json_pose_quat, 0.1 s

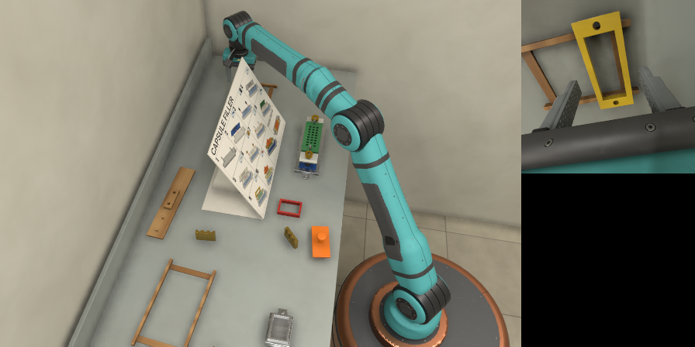R 599 -757 60, 0 0 -100, 97 -24 0, 72. Base. Camera 614 620 1185, -4 -64 -77, -100 6 1
{"arm": {"position": [0.599, -0.757, 0.060], "rotation": [0.001, -0.789, -0.615, 0.001], "gripper": 0.072}, "base": [0.000, 0.000, 0.000]}

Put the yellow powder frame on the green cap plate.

{"arm": {"position": [0.599, -0.757, 0.053], "rotation": [0.000, -0.789, -0.614, 0.000]}}
